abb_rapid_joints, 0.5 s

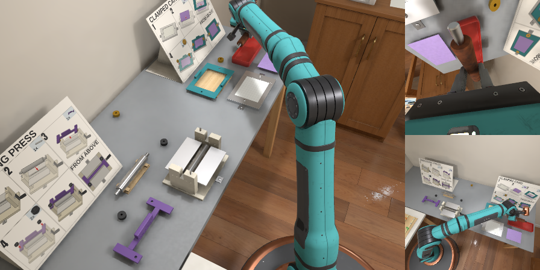R joints 49 21 77 -23 53 52, 618 -735 951, 9 -57 -82, 99 0 10, 27. Camera 176 519 1795, 31 -59 -75, -89 -46 -1
MoveAbsJ [48.6,21.3,77.4,-22.8,52.8,52.3], vmax, fine, tool0;
g_MoveTo 27.4;

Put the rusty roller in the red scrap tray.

MoveAbsJ [51.4,30.4,70.3,-23.8,50.9,50.0], vmax, fine, tool0;
g_MoveTo 0.3;
